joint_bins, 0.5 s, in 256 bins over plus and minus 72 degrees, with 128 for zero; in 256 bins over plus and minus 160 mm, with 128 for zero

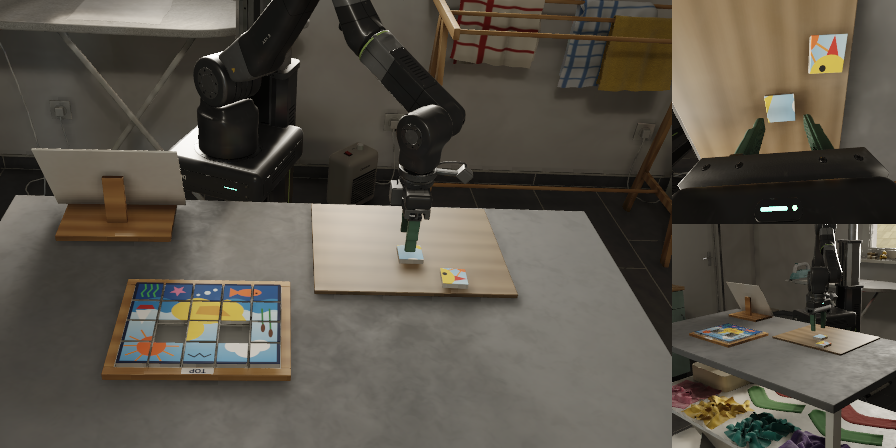R joints -67 50 67 0 63 -44, 355 525 62, 0 0 -100, 93 36 0, 55. Torso joints 456. Base. Camera 1543 732 862, -80 -24 -55, -32 94 6

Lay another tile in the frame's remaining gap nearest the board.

127 129 128 128 127 129 128 128 128 128 128
